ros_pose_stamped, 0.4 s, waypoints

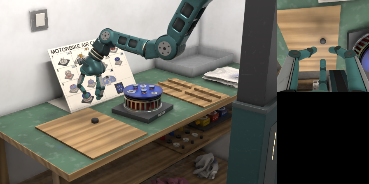R 539 95 933, 0 0 -100, -66 -75 0, 39, tips 0 -28 153, 24 14 153, -24 14 153. Base. Camera -542 1244 1541, 56 -75 -36, -80 -60 0
pose: {position: {x: 0.5390, y: 0.0954, z: 0.9329}, orientation: {x: 0.935, y: -0.355, z: -0.001, w: 0.001}}
gripper: {position: 0.0392}
thumb: {thumb_x: 0.0000, thumb_y: -0.0281, thumb_z: 0.1529}
index: {index_x: 0.0240, index_y: 0.0139, index_z: 0.1525}
middle: {middle_x: -0.0240, middle_y: 0.0139, middle_z: 0.1528}
base: {forward: 0.0000, left: 0.0000, turn_left: 0.000}

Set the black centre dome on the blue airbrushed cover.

pose: {position: {x: 0.5374, y: 0.0949, z: 0.8562}, orientation: {x: 0.935, y: -0.355, z: 0.000, w: 0.001}}
gripper: {position: 0.0439}
thumb: {thumb_x: 0.0000, thumb_y: -0.0304, thumb_z: 0.1529}
index: {index_x: 0.0265, index_y: 0.0150, index_z: 0.1531}
middle: {middle_x: -0.0259, middle_y: 0.0152, middle_z: 0.1528}
base: {forward: 0.0002, left: 0.0000, turn_left: 0.000}
